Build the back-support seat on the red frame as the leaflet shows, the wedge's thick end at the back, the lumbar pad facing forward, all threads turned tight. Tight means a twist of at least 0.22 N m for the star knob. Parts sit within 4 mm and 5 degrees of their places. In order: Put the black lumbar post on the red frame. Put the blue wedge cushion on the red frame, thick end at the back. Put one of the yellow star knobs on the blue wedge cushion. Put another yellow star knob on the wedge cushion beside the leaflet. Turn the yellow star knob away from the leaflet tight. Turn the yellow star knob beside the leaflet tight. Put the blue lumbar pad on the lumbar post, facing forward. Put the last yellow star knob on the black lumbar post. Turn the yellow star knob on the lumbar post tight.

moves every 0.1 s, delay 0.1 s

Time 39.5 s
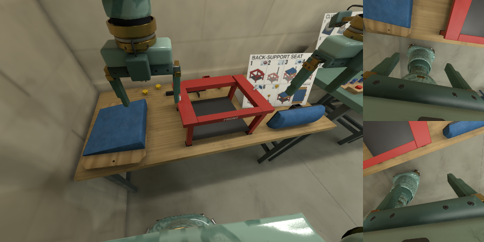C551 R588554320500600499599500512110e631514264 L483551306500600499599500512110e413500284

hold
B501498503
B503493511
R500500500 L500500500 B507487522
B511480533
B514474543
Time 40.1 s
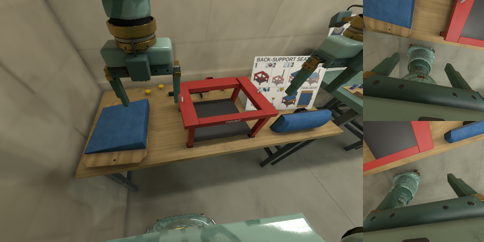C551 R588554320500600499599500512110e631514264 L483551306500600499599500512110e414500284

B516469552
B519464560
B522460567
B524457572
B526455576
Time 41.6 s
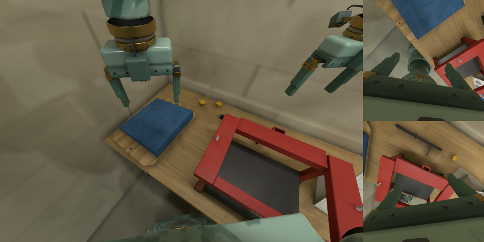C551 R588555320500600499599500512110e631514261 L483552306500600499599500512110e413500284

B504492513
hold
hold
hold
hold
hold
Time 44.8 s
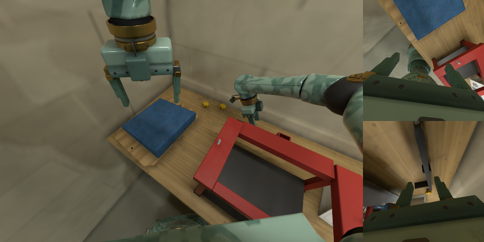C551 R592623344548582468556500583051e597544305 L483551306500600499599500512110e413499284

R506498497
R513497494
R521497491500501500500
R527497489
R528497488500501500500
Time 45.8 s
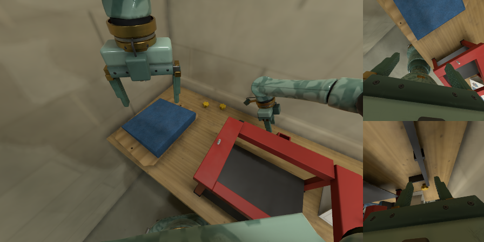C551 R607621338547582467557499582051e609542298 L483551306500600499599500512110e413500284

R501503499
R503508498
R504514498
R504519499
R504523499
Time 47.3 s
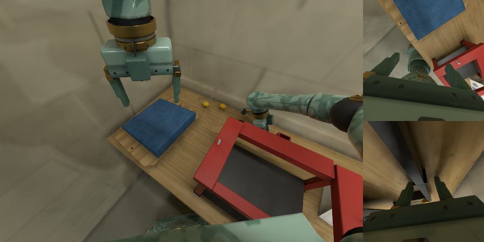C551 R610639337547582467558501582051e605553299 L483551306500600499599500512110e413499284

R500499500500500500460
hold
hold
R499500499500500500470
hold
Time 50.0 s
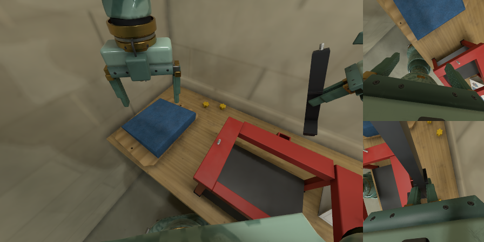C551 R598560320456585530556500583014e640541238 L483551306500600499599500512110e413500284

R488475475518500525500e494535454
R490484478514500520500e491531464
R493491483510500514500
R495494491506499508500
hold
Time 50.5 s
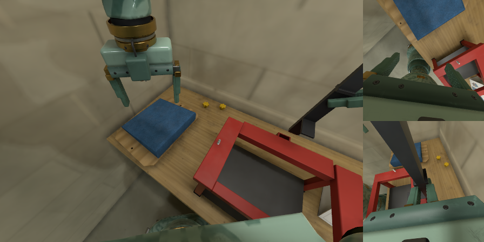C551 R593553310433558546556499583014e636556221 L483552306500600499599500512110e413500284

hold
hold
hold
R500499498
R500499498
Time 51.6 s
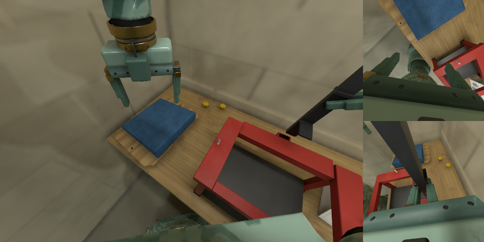C551 R593555310432558545556500583014e636556221 L483552306500600499599500512110e413500284

R496508499
R497509499
R499508499
R500506499
R500504499
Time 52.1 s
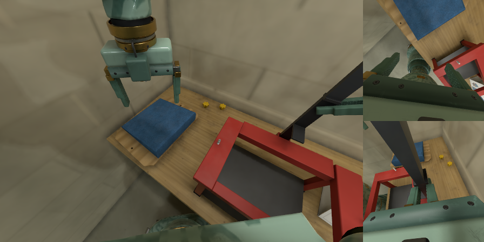C551 R591560310432558544555501583014e635557220 L483552306500600499599500512110e413500284

hold
R500500499
hold
hold
hold
R500502500
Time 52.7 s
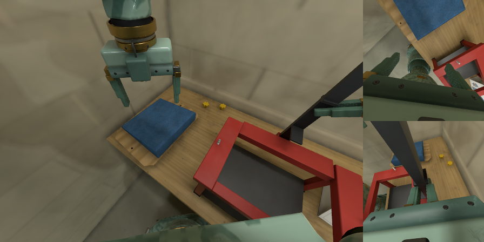C551 R591561310432558545555501583014e635557219 L483552306500600499599500512110e413500284

R500507500
R500513499e497508497
R500518499e496510496
R500521499e496508495
R500522499e496507495
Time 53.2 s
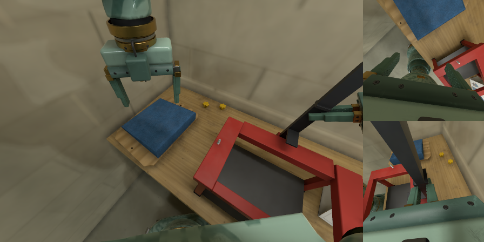C551 R591567310432558544555501583014e634560218 L483551306500600499599500512110e413500284

R500519499e496507496
R500514499e497505497
R500508499e498504499
R500504499
hold
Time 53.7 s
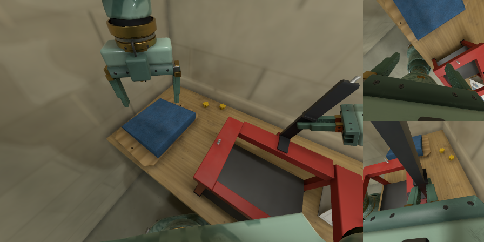C551 R591576310432558545555501583014e632563216 L483551306500600499599500512110e413500284

hold
hold
R501499500500500500500
hold
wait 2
R500499499500500500500
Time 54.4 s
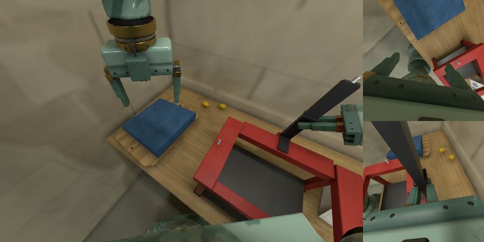C551 R591576310431557545555501583014e632563216 L483551306500600499599500512110e413500284

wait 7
R500499499500500500536
hold
hold
R500500500
R500500500500500500540
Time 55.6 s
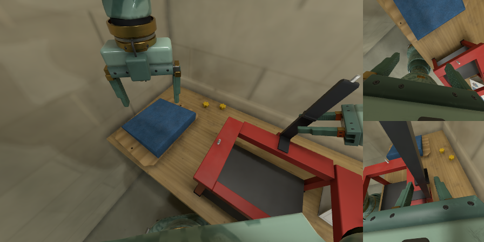C551 R591576310431557545555501583050e632563216 L483551306500600499599500512110e413500284

R502500498500500500540
R504498496500500500530
R508493494
R513487491
R515479489500499499500
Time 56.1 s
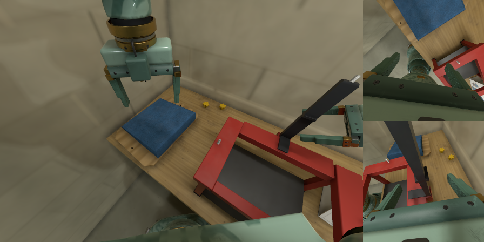C551 R594574308431557545555501583110e632562213 L483551306500600499599500512110e413500284

R513472490e503491500
R506467495499498496500e507486508
R498464500499496491500e511480517
R487466506499493485500
R478469510498490479500
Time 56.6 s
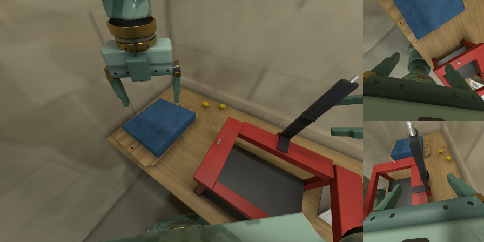C551 R597558306436565541551497586110e637553220 L483552306500600499599500512110e413500284

R471475511496487475500
R466482512495485473500
R463492509495484474500
R461500504494483475500
R460510499492484477500
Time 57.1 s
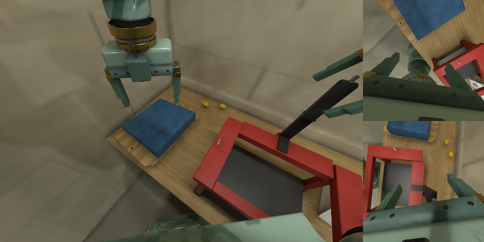C551 R580549311466592521521486597110e638532253 L483552306500600499599500512110e413500284

R459517496492485480500
R463518494493486483500
R469516494493488486500e477481540
R477512495494492490500e479484530
R485507497496495494500
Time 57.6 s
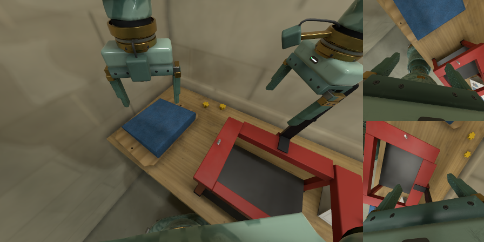C551 R561557308496600502492498600110e625520278 L483552306500600499599500512110e413500284

R492503498
R498501498500499500500
hold
hold
hold
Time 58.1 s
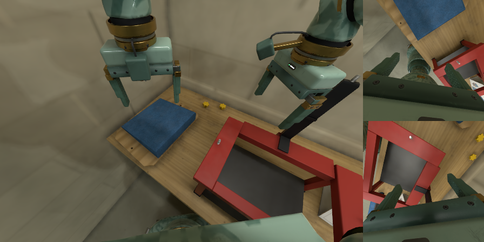C551 R558559307500600500488500599110e624519280 L483551306500600499599500512110e413499284

R500499500 L500500500
L502501503501500499500
L504502507503500498500
L505503511504499497500e501501501
L507504515505499496500e502502502
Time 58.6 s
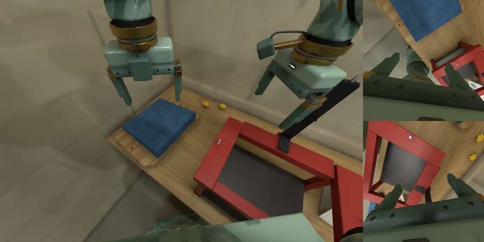C551 R558558307500600500488500599110e624519280 L484552309503600503599497512110e414500285

L508505520507500495500e502504503
L510507525508500494500e502506504
L511507530510500494500e502506504
L512506533513501493500e501509505
L514505537515502492500e500510505
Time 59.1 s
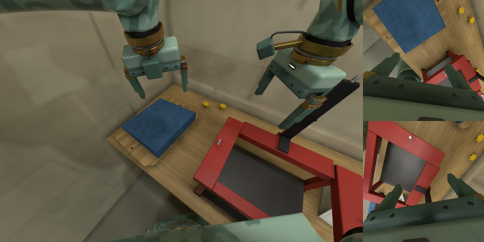C551 R558559307500600500488500599110e624519280 L489556322512598517598486511110e415503286

L514504541516503492500e502509505
L514503544518504492500e501510505
L515501545520506493500e502512506
L515499545522508494500e502513507
L516497545524510494500e501514505
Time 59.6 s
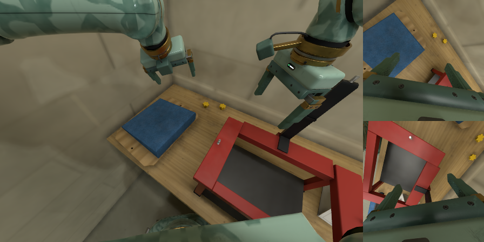C551 R558559307500600500488500599110e624519280 L497558346527585545596472495110e416509290

L516494544525512495500e501514505
L517493541527514497500e502517506
L518492534528517499500e503516506
L520494527528519502500e502517505
L521495521529521504500e503517505
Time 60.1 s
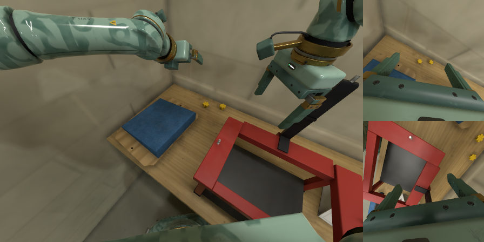C551 R558559307500600500488500599110e624519280 L508555369549552570587482453110e419518294

L522498513529523505500e503518505
L523503503529525508500e503520505
L524508496528527511500e503520504
L524514489528528513500e505518504
L522520482527529515500
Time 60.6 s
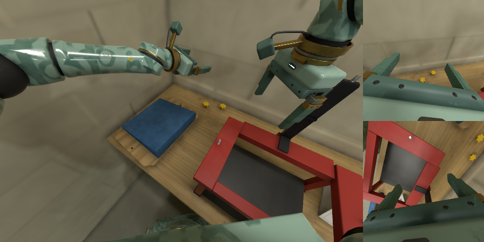C551 R558558307500600500488500599110e624519280 L520558371575527560553530421110e422527296

L519525477525531518500
L514530475525531521500
L508535475524531522500e511506503
L501538477522531524500e512504502
L492541480520530527500e513501502
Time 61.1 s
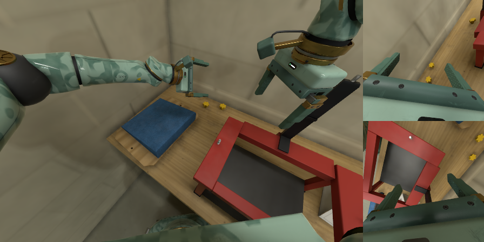C551 R558558307500600500488500599110e624519280 L527576358588541525484574434110e427531298

L484540483517528528500e514498502
L477540488515527528500e514497501
L470536493512525528500e515496501
L464532497510522528500e514496501
L461526500509519527500e512496501
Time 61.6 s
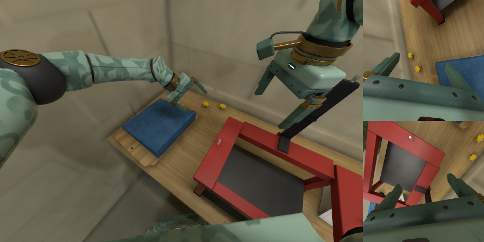C551 R558559307500600500488500599110e624519280 L513597353562578502424561477110e434530299

L460521502507517526500e512497501
L460515505505514525500e512498501
L462510506504511523500e510497500
L465505506503509520500e509497500
L469502506502508518500e511498500
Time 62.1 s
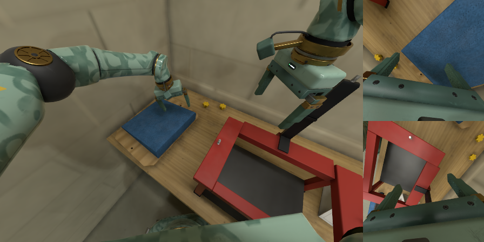C551 R558559307500600500488500599110e624519280 L492605355523597499403523504110e439529299

L473500506502506516500e509498500
L478498505501504512500e506498500
L484497503501503509500e504499500
L489498502501502507500
L494499500500501504500
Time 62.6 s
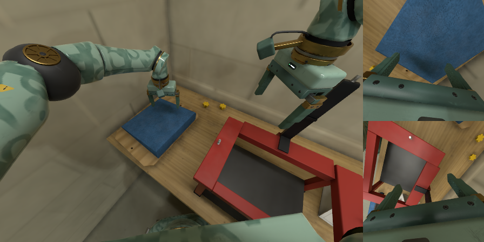C551 R558559307500600500488500599110e624519280 L481605357502600500401502512110e441529299

hold
L499499500
hold
hold
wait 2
B501502497
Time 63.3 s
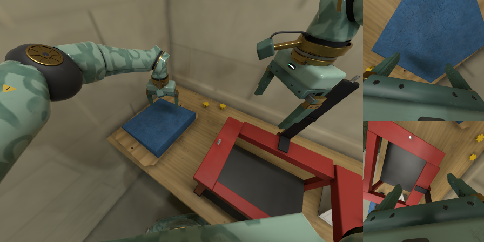C551 R558559307500600500488500599110e624519280 L480605357500600500401500513110e442529299

B503509487
B507519473
B511529460
B514536449
B518543439
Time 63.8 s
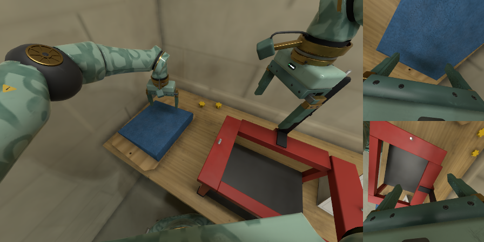C551 R558559307499600500488500599110e624519280 L480605357500600500401500513110e442529299

B520547432
B521550428
B521551428
B520549429
B519546434
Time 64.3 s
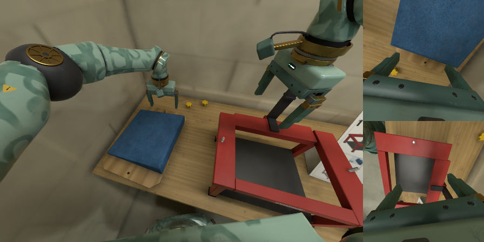C551 R558559307500600500488500599110e625519283 L480605357500600500401500513110e443529297

B517541442
B514534452
B510525465
B506516478
R501500499 B502507491
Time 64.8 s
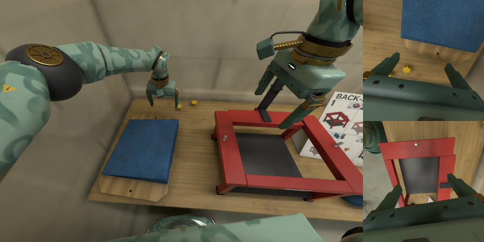C551 R558559307500600500488500599110e624519281 L480605357500600500401500513110e443529298

hold
hold
hold
R499500500 L499501500
R494502499500503500500 L498506499
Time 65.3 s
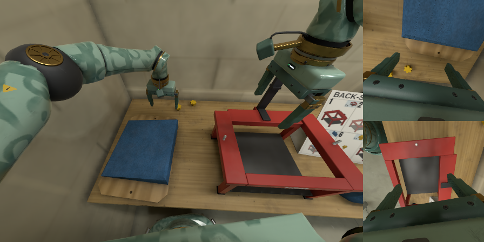C551 R558559307500600500488500599110e624519280 L480605357500600500401500513110e442529299

R486506498500507500500 L497512498500499500500
R476511496500512500500 L496518499
R467515494500517500500 L495522499500499500500
R459518493500522500500 L496521498501499500500
R453521492500525500500 L496516499501499500500
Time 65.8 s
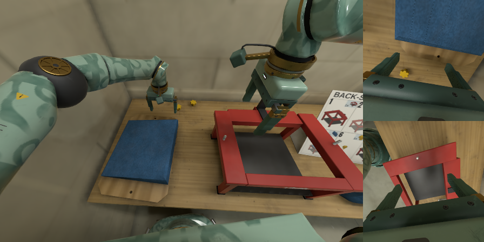C551 R545565305500600500511500599110e617517287 L478614357500600500401500511110e442533299

R451522491501527501500 L497508499
R451523491501527501500
R451523491500526501500
R450523491500527501500
R451522491501527502500
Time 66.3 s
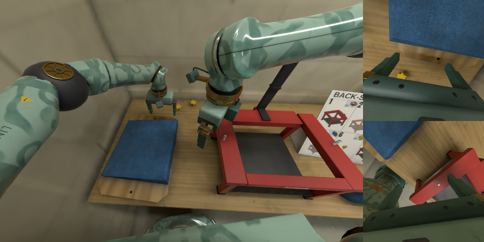C551 R516579300502600499562500579110e587512305 L477617357500600500401500510110e441536299

R452522490501527502500
R452523489501528502500
R452524489501528501500e446506508
R453524489500527501500e447509504
R453524488500526502500
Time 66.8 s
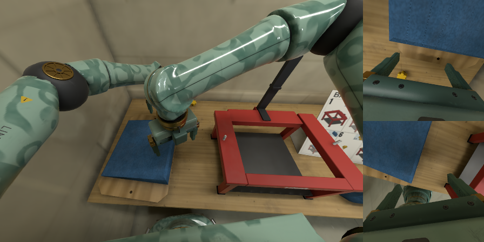C551 R491592294502600499593499537110e557513310 L477617357500600500401500510110e441536299

R456525486501525502500
R458527483501525502500
R465530478501521501500
R473531475501517501500
R482529474500512502500
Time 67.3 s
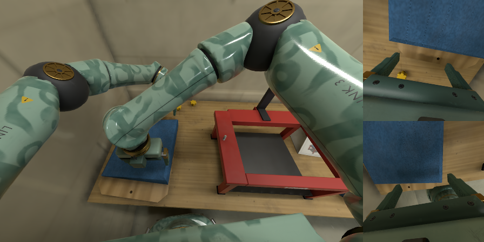C551 R471608283501600500600499496110e531519305 L477617357500600500401500510110e441536299

R491526475500507502500
R497519481 L501500500
R500512487
R500505493500500500500
hold
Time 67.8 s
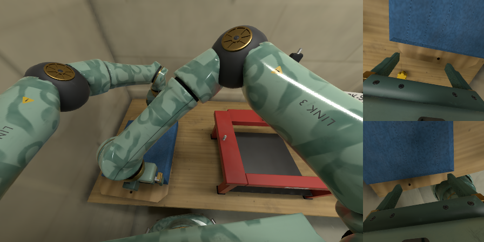C551 R469617274500600500599500490110e524523303 L477617357500600500401500510110e441536299

hold
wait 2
Re502504502
Re508515507
R501500499e511526509
Re513532509
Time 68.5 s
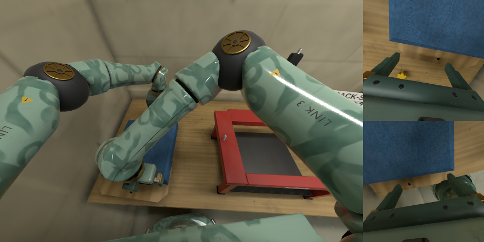C551 R469617274500600500599500489110e526530305 L477617357500600500401500510110e441536299

Re512534507
R500501500e510533504
Re507522502
hold
hold
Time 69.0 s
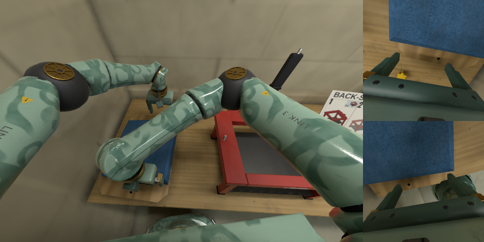C551 R468617274500600500599500489110e530543307 L477617357500600500401500510110e441536299

hold
R500503498
R499507496 L500500499
R498513494 L500503498
R498519494499500500500 L500507498
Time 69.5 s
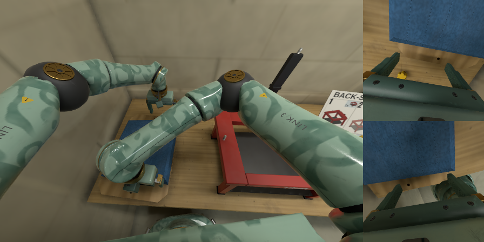C551 R468620273500600500599500489110e529545306 L477618357500600500401500510110e441536299

R498523496 L501514497
R499524498 L501520496
R500520501500499500500 L501523496
R501515505 L501523495
R502509507500500500500 L501519494
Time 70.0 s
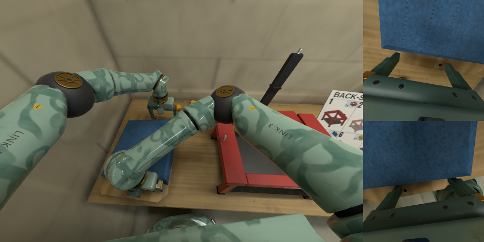C551 R467631272500600499600500490110e528552305 L478626355500600500401500510110e442541299

R502505508 L500514493500500500500
R501502509 L500508492
R501501510 L500504492
R501501511 L501504489
R501502512 L501504487
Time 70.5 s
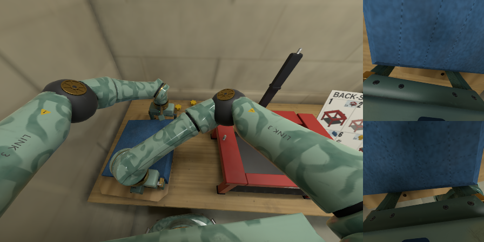C551 R468633274500600498600499490110e530554305 L478632353500600501401500510110e441544299

hold
hold
hold
L501505489
R501501511
hold
